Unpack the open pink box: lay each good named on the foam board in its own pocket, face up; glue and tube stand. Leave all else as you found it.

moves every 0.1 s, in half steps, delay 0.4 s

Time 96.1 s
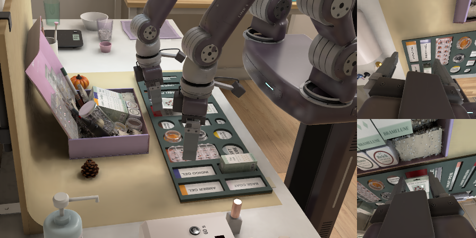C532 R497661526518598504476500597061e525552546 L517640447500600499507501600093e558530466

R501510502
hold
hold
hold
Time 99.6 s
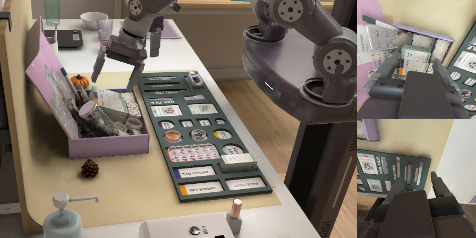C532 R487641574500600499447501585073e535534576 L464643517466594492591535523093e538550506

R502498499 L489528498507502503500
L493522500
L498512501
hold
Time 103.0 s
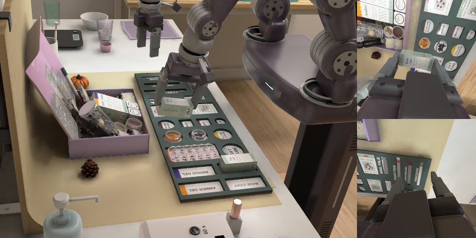C532 R487641574500600499447501585073e535534576 L511637483481598510596516524085e563525482

L590548430500500493500
L586550435500500493500
L581550441
L562548456499500496500
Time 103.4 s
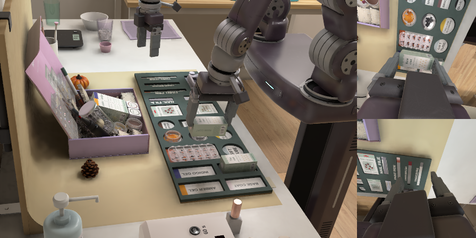C532 R487641574500600499447501585073e534533576 L528639470490599513597507524085e568523473

L542544472
L520528487498500497500
hold
L503500501
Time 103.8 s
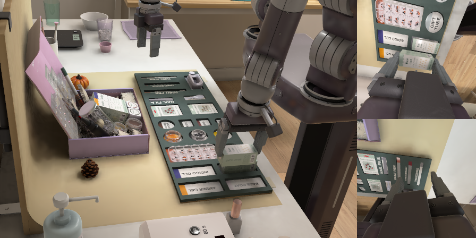C532 R487641574500600499447501585073e534533576 L548650454494599514597502524085e569528461

hold
hold
hold
hold
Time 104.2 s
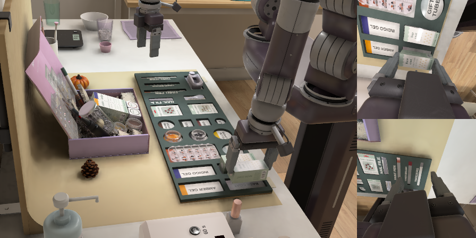C532 R487641573500600499447501585073e534533576 L553656450496599514597501524086e568532455

hold
L501498502
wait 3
L503512501
L503526501498500501500
L503528501
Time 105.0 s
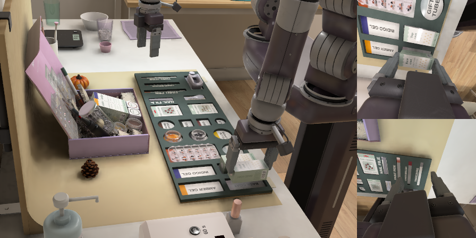C532 R487641574500600499447501585073e534533576 L553656451496599513597501524086e568532455

L503522501498500501508
L503512501
hold
hold
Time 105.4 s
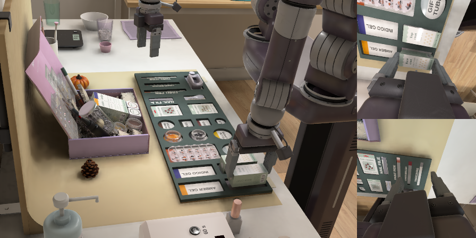C532 R487641573500600499447501585073e534533576 L553660451496599513597501524086e567535454

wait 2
R482498481500504500493 L502482499
R459498460499510503480 L499466498500498500500e516476516
R438498440494516506500 L481456496498480497500
R426498429492520510486 L462452494498458494500
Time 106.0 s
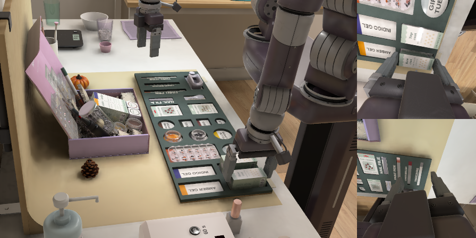C532 R487641574500600499447501585073e534533576 L553662451495599512597502524094e566538453

R424498426487522513500 L450458493497446492500
R425498428483522518487 L445470493496440493500
R425496428477522527500 L445476496494436494500
R424494426470520534495 L448478498494436494500
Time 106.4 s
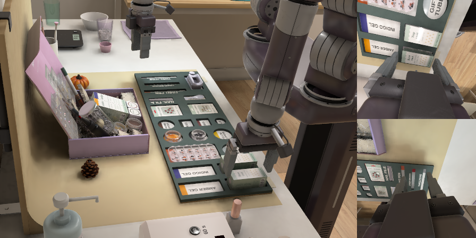C532 R479641566499600498453501588053e530537573 L552657450495599511595501530094e568533456

R427490426465516541500 L452478496497436495500
R429490430461512543500 L452480496495436496500
R433488439462510544500 L443476495495436496500
R439490449467508544500 L435472496495438496500
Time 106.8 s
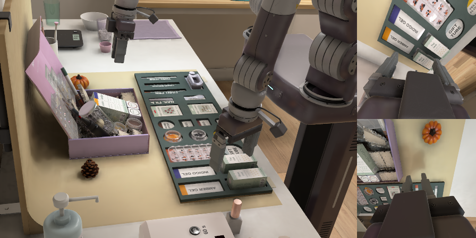C532 R463641550486598489467506594026e525541567 L540650448497600507575498566094e565529461

R449498460474506537500 L435472496496446498500
R460508469482504524500 L440474497496458498500
R477506484490502514500 L463484498497476499500
R492502496
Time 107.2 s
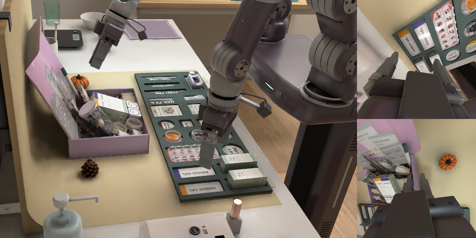C532 R448640535458585468472522594021e524546566 L529645447499600502537499593094e562529464

L501498502
hold
hold
hold
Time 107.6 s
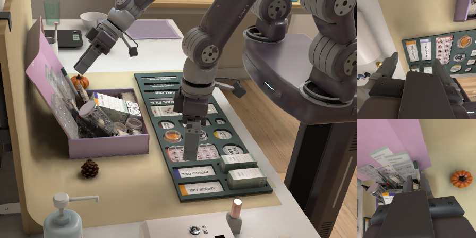C532 R439641528443571459471529591021e527559566 L517640446501600499507501600094e558530466

R501498502
R502498503
hold
R501498502
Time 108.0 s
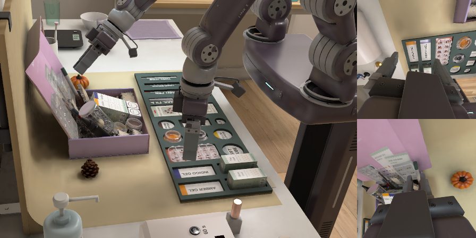C532 R439641528442570459470529591021e527560566 L517640447500600499507501600094e558530466

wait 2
R499506498497502509500
R497514495494506516500
R490522492494506516500
R482524488496504512500
